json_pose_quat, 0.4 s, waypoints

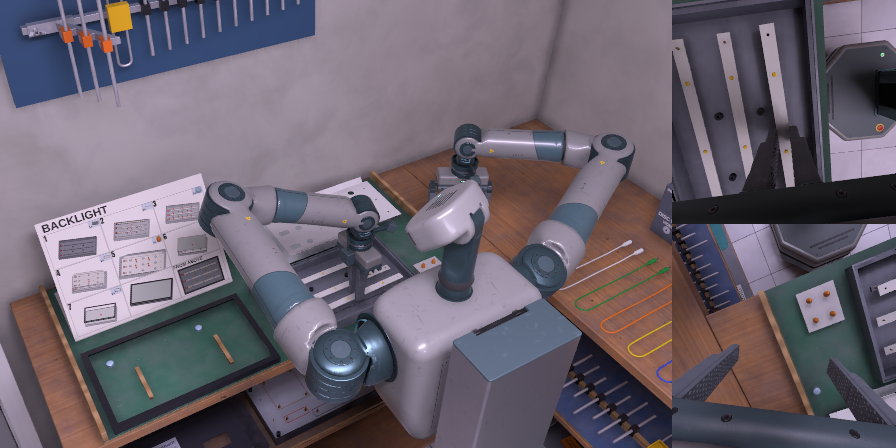R 489 -395 127, 0 0 -100, 49 87 0, 128. L 451 -58 55, 0 1 -100, -100 -4 0, 17. Base. Camera -651 701 1393, 65 -41 -64, -51 -86 2
{"right": {"position": [0.489, -0.395, 0.127], "rotation": [0.001, -0.254, -0.967, 0.000], "gripper": 0.128}, "left": {"position": [0.451, -0.058, 0.055], "rotation": [0.002, -0.720, 0.694, 0.003], "gripper": 0.017}, "base": [0.000, 0.000, 0.000]}

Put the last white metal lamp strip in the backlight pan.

{"left": {"position": [0.451, -0.061, 0.042], "rotation": [0.003, -0.711, 0.703, -0.001], "gripper": 0.000}}
